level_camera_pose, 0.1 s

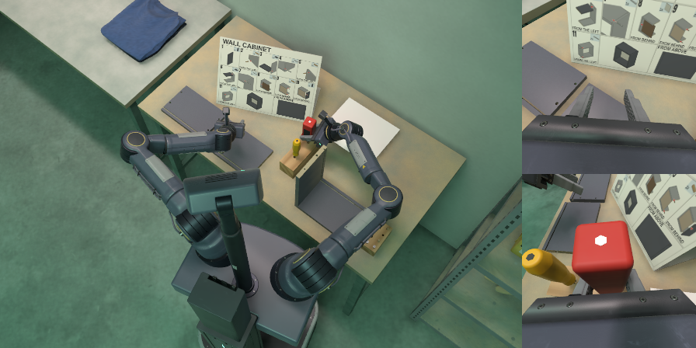R 104 1786 1076, -67 64 38, 49 0 87, 42. L -178 1795 1140, 13 64 76, 98 0 -17, 50. Base. Camera 1924, -4 89 45, 100 4 0
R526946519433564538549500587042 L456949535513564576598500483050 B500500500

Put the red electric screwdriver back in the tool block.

R526946519433564538549500587070
